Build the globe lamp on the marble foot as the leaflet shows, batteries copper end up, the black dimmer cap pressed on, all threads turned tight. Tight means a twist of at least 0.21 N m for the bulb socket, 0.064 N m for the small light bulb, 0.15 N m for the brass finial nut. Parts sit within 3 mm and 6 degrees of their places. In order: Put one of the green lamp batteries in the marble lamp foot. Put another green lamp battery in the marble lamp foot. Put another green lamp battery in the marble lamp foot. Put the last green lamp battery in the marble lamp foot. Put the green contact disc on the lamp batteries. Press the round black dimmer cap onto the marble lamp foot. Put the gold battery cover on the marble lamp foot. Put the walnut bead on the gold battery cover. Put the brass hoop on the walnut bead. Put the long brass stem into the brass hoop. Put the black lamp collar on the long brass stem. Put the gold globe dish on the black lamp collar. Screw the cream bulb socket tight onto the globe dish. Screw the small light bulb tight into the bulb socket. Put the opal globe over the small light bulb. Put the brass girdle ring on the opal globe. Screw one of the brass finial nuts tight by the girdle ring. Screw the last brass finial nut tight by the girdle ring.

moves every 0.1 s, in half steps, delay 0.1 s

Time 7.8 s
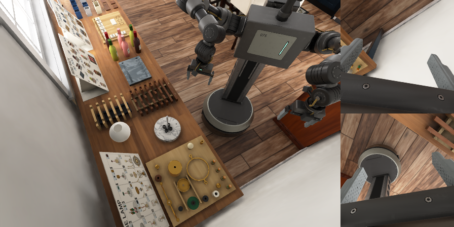C560 R541699417500600500405500532110e524620476 L643688346500600500595500468110e685620395

hold
R500496500 L500496500
R500486500e500486500 L500486500e500486500
R500470500e500470500 L500470500e502470500
R500454502e500456500 L500454500e500456500
R500444502e502450501 L502444501e495450503
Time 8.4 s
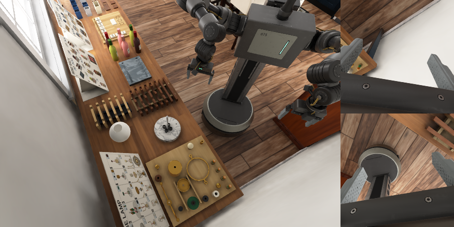C560 R541696417500600500405500532110e524617476 L643685346500600500595500468110e685617395

R500444502e502450501 L500444502e495450505
R500448500e502452501 L500448500e497452503
R502454500e500454500 L500454500e498456500
R501456498e500456500 L500456500e500456500
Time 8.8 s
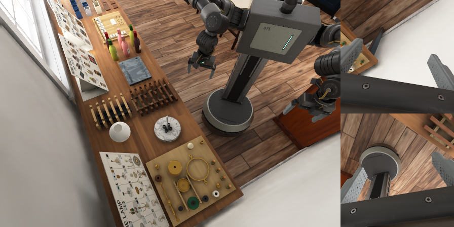C560 R541686417500600500405500532110e524607476 L643674346500600500595500468110e684607396

R502458500e500456500 L500458500e502456500
R500456500e500456500 L502456500e500456500
R500456502e500456500 L500456500e500456500
R500456500e500456500 L500456500e500456500
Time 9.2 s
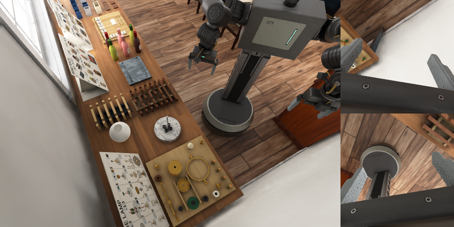C560 R541677417500600500405500532110e524598476 L643665346500600500595500468110e684599396

R500458500e500458500 L500458500e501456498
R500466500e498460499 L500464500e507460494
R500478500e495472497 L500478500e508470492
hold
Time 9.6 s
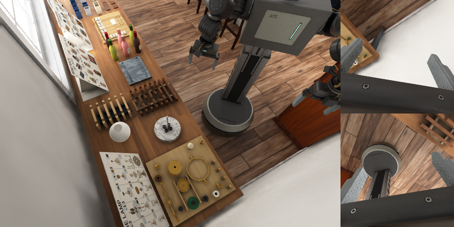C560 R541669417500600500405500532110e524589476 L643657346500600500595500468110e684590396

hold
hold
hold
hold
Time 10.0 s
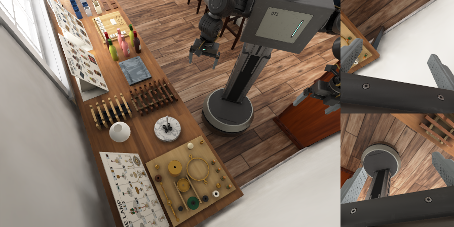C560 R541668417500600500405500532110e523588476 L643656346500600500595500468110e685588395

hold
B501500497
B503500491
R500500500 B506500482
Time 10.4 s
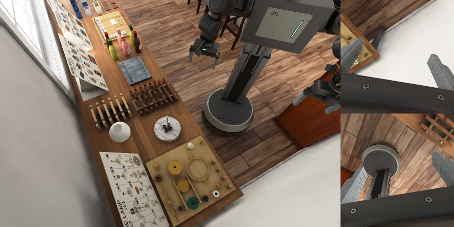C560 R541667417500600500405500532110e523588476 L643656346500600500595500468110e685588395

L498500500 B509500475
R496502501 L494500501 B511500468
R496500501 B514500461
B516499454
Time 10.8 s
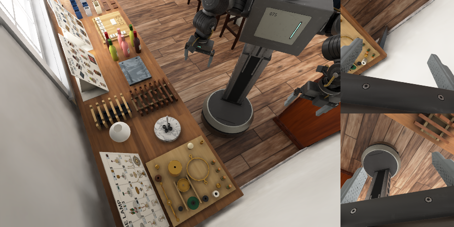C560 R534668422500600500408500539110e521588482 L631656345500600500592500461110e676588390

B518499448
R499500502 L498500500 B520499443
B522499439
B524499433
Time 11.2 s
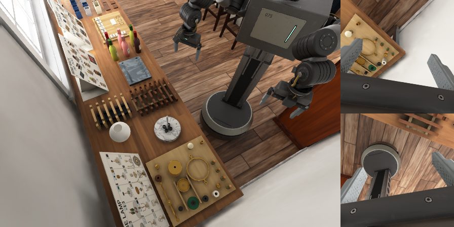C560 R520667436500600500415500553110e516588497 L604656344500600500585500447110e655588382

B526498428
B527498424
L497500503 B528498423
L499498502 B529498419
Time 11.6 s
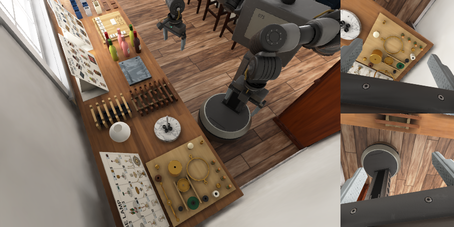C560 R504667458500600500428500569110e513588519 L566656350500600500572500431110e625588377

R499500502 B529498418
L500498502 B530497416
B529497417
B529497419
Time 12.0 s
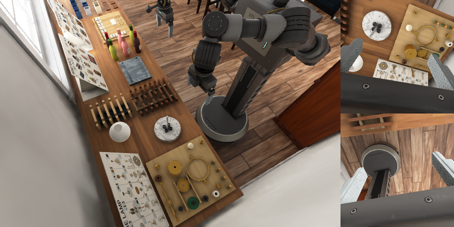C560 R492667487500600500448500585110e516588544 L525656367500600500552500415110e588588378

B529498420
B529498421
B528498421
B527498423
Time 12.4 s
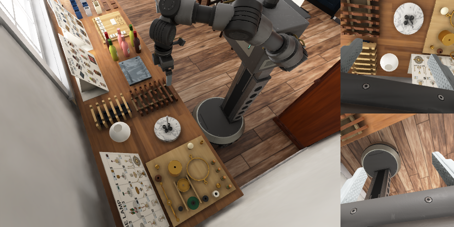C560 R487668518500600500470500595110e525588567 L490656394500600500530500405110e554588389

R502500501 B526498427
L502498501 B525498432
B522498437
R501498498 B520498442
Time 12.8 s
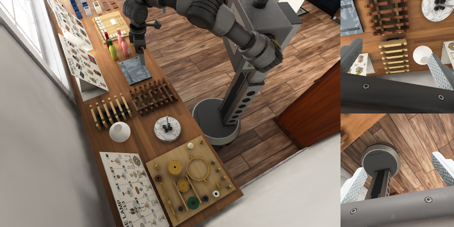C560 R490668546500600500492500600110e538588585 L465656424500600500508500400110e527588405

B519498447
R501498498 L503498497 B517499455
B514499461
B512499466
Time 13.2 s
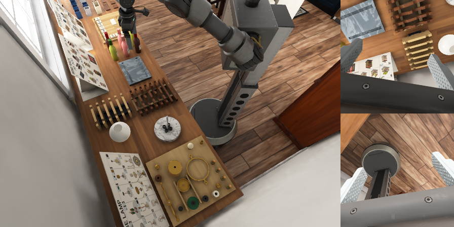C560 R496668565500600500509500600110e549588596 L452656449500600500491500400110e509588420

B510499472
R501498498 B507499480
L501500498 B504499488
R499498496 L501500494
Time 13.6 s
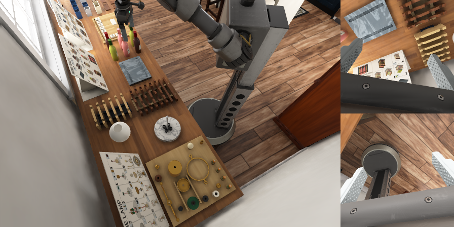C560 R500668575500600500517500599110e555588601 L446656463500600500483500401110e501588429

B502499503
B506499512
R500500498 B512499524
L496502499 B517500536
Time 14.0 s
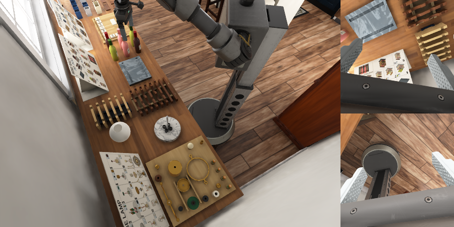C560 R498667574500600500516500599110e553588601 L445656462500600500484500401110e500588429

R491502498 L493504498 B521500547
B525501555
B529501563
R501498494 B533502571
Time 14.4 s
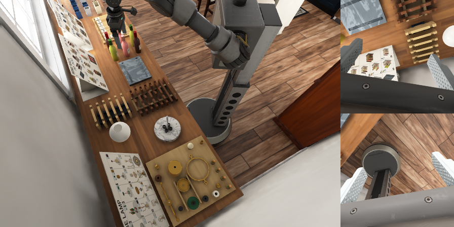C560 R478668563500600500505500600110e530588596 L438656445500600500495500400110e496588418

L499500496 B535502577
B537503582
L499502494 B539503585
B541504587
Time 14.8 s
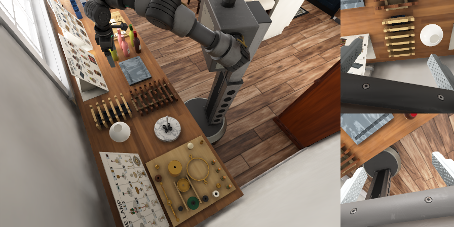C560 R446668536500600500484500599110e490588578 L432656412500600500516500401110e495588398

B541504587
R501500496 B540504584
L504498499 B540504582
B539504579
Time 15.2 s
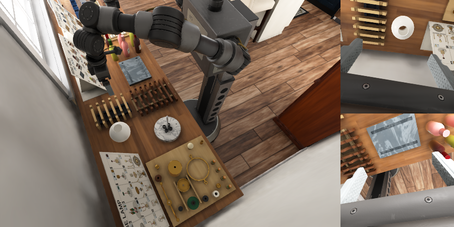C560 R417668495500600500460500592110e449588548 L434656372500600500540500408110e499588374

B536503573
R502498501 B534503567
B531503561
L503498503 B527503554
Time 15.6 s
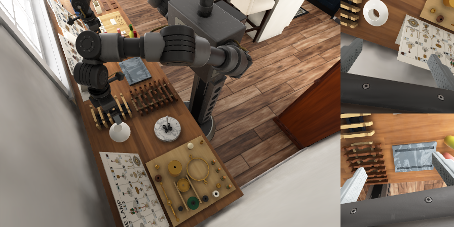C560 R400668455500600500441500581110e420588513 L444656338500600500559500419110e507588354

B523502543
R503498505 L501498506 B518502533
B514502525
B509501516
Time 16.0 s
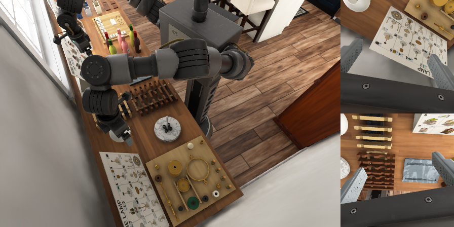C560 R395668426500600500430500571110e406588488 L455656318500600500570500429110e514588343

R499498506 L499498504 B504501507
L499498504
R501498506
hold
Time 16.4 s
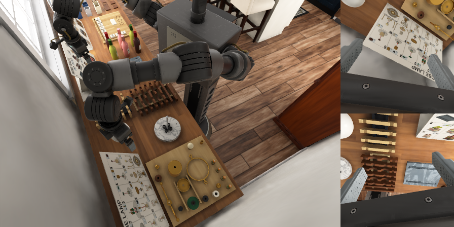C560 R393668421500600500428500569110e403588482 L456656314500600500572500431110e515588341

hold
hold
hold
hold
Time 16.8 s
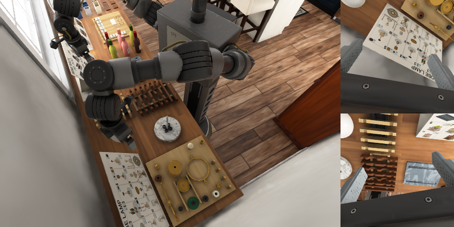C560 R394667422500600500428500569110e403588482 L457656314500600500572500431110e515588341

hold
L508496500500502500460 B500500500
L520498497501506498460
L541518492501514496460e543482475
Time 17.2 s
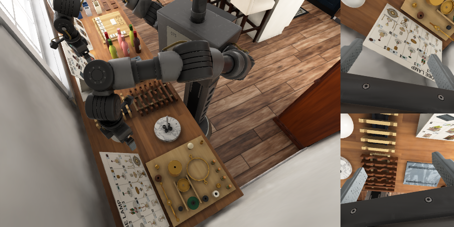C560 R394667422500600500428500569110e403588482 L457656314500600500572500430110e516588341

L563540487503522495500e563486454
L585558484505528495460
L592564482504530493460
L595568483504530493460
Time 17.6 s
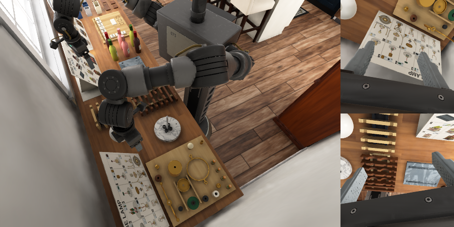C560 R393668422500600500428500569110e403588482 L468662312504600501562499421066e526586332

L593568484504532493500
L595568483504532491500
L595566483504532491500
L595566483504530491500
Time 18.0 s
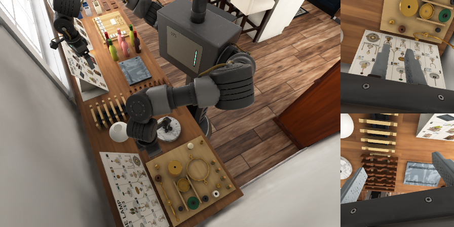C560 R394667421500600500428500569110e403588482 L487676308509600503543498410026e540589321

L597568483504532491500
L594568481502532491500
L596568481502532491500e555538462
L594566481502530491500e558550459
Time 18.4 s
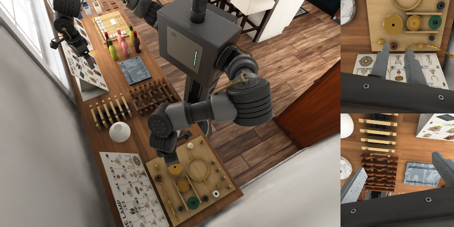C560 R394667421500600500428500569110e403588482 L506690305516599502522498403026e551595313

L594566481500530492500e555550464
L594568481500532490500
L594568481500532490500
L594568481500532490500e555556472
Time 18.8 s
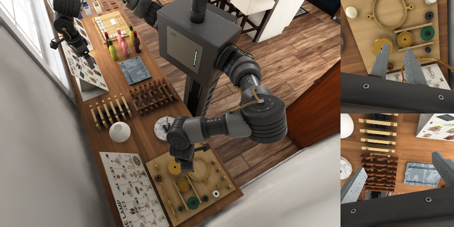C560 R394667421500600500428500569110e403588482 L525703301522598498501498400026e562604306

L594566481498532492500
L596568481498532490500
L594566479498532490500
L594568479498532490500e565558486
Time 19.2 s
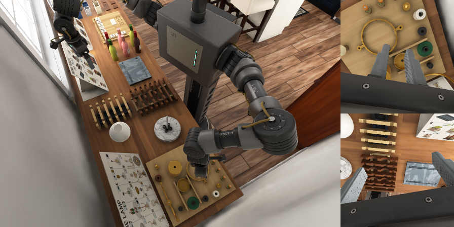C560 R394667421500600500428500569110e403588482 L543717297527596492478498402026e573614301

L594568479498532492500e569568489
L592568480498530492500e575572494
L591566478496528493500e572568501
L585566477496524493500e576568506
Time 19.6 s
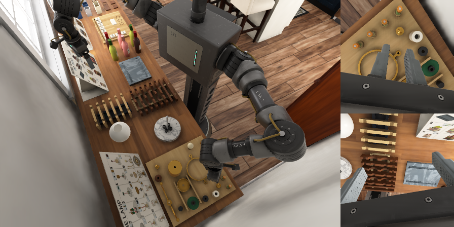C560 R394667421500600500428500569110e403588482 L562730292530594485458499409026e587626299

L576560473497518495500e573564511
L561552473499510496500e561556512
L550544476e550546512
L533532482500502500500e535530508
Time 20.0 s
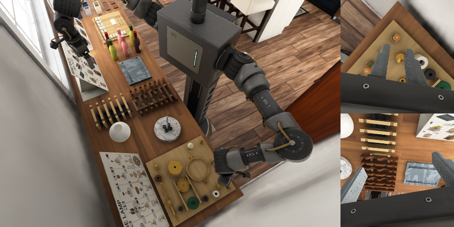C560 R394667421500600500428500569110e403588482 L577743287532593480446500416026e601639300

L520520489e523520509
L509508494
hold
L500500498498500500500
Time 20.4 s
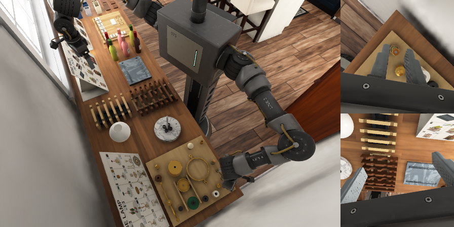C560 R394667421500600500428500569110e403588482 L582748284532593480446501416026e606644302

hold
L500500500
L498506500
L499516502
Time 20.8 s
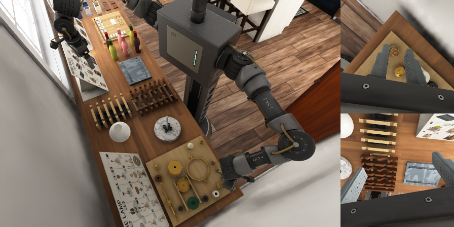C560 R394667421500600500428500569110e403588482 L582748284531593479446500416026e606644302

L496532501
L496548501e489532497
L496548501e489536498
L500538502e496532501
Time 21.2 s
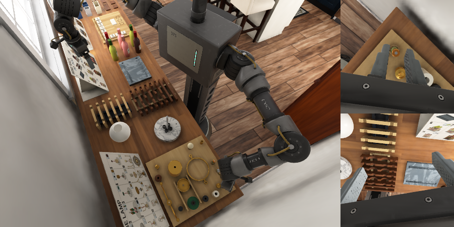C560 R394667422500600500428500569110e403588482 L581753284531593479446500416026e603647301

L500520500e500518502
L500508500
hold
hold
